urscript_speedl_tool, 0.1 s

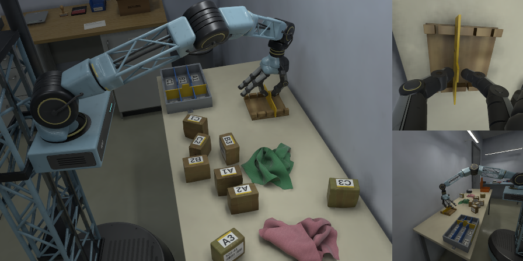R 234 943 1446, -13 99 -2, -98 -13 -12, 12, tips 0 -19 176, 30 124 157, 0 17 178, -30 122 159. Camera 1019, -5 61 79, 100 9 0

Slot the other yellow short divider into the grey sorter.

speedl(in_tool([0.000, 0.000, 0.000, 0.00, 0.00, 0.00]), a=5)
rq_move(252)
set_thumb([0.000, 0.020, 0.000])
set_index([0.000, 0.000, 0.000])
set_middle([0.000, -0.020, 0.000])
set_ring([0.000, 0.000, 0.000])
